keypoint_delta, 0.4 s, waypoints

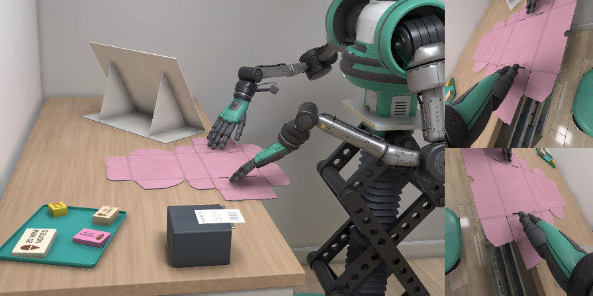R 71 539 1689, 7 99 12, -58 14 -80, 31, tips 56 104 74, 27 144 97, 4 155 100, -18 145 97, -39 121 88. L 153 539 1318, 11 99 -8, 87 -13 -48, 30, tips 56 -103 75, 27 -144 97, 5 -154 101, -18 -145 97, -39 -121 88. Base. Camera 1403, 1 31 95, 100 -5 0

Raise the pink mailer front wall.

R497501497493500491513497517t500500500i500500499m503489511r501500500l500499500 L495502504494500503521498489t500500499i500500500m507510510r500500500l499498497 B500500500
